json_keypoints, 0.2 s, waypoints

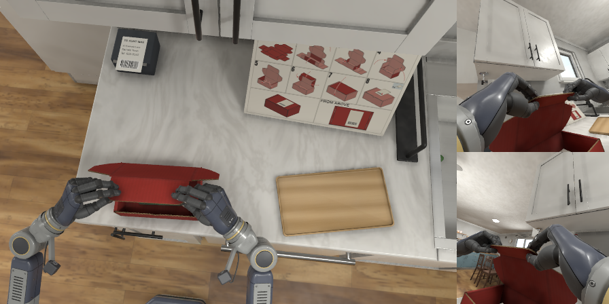R 537 -69 1120, 36 90 -23, 38 8 92, 0, tips 16 38 124, 23 52 125, 8 51 125, -10 43 56, -22 41 51. L 527 81 1120, 45 -86 -25, -40 6 -91, 0, tips 15 -39 124, 22 -52 125, 6 -52 124, -10 -43 56, -22 -41 51. Base. Camera 381 -195 1990, 30 3 -95, 11 -99 1
{"right": {"points": [493.5, -176.9, 1147.9, 533.1, -69.4, 1110.8, 540.7, -67.7, 1129.2], "thumb": [15.8, 38.1, 123.6], "index": [23.3, 52.0, 125.4], "middle": [7.8, 51.0, 124.8], "ring": [-10.0, 42.5, 55.8], "little": [-21.8, 41.4, 51.1]}, "left": {"points": [473.0, 183.8, 1150.7, 523.1, 81.6, 1111.3, 531.1, 80.5, 1129.6], "thumb": [14.6, -38.9, 123.8], "index": [22.4, -52.0, 124.8], "middle": [5.9, -52.0, 124.1], "ring": [-10.4, -43.1, 56.1], "little": [-21.9, -41.4, 51.0]}, "base": [0.0, 0.0, 0.000]}

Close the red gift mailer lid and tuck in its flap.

{"right": {"points": [494.3, -178.0, 1146.4, 533.3, -70.3, 1109.2, 541.1, -68.6, 1127.6], "thumb": [16.2, 39.6, 123.1], "index": [23.3, 52.0, 124.9], "middle": [7.6, 50.0, 123.9], "ring": [-10.3, 42.4, 55.8], "little": [-21.4, 41.4, 51.1]}, "left": {"points": [473.1, 184.9, 1150.0, 523.1, 82.7, 1110.3, 531.3, 81.5, 1129.2], "thumb": [15.1, -40.4, 123.3], "index": [22.5, -51.6, 124.9], "middle": [5.9, -51.6, 124.1], "ring": [-10.6, -43.0, 55.8], "little": [-21.4, -41.2, 51.1]}, "base": [0.1, -0.1, 0.000]}
